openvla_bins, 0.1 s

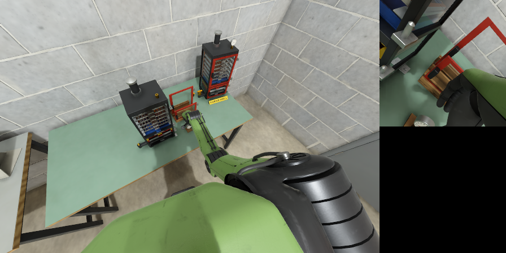R -9 -30 910, 16 46 87, -51 -72 47, 32, tips 15 23 124, 24 70 125, 7 70 125, -10 40 66. Base. Head -19 58. Camera 1583, 0 -53 -85

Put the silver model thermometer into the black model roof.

129 130 131 128 127 131 85 128 128 128 128 128 128 128 128 128 128 128 128 128 128 128 128 128
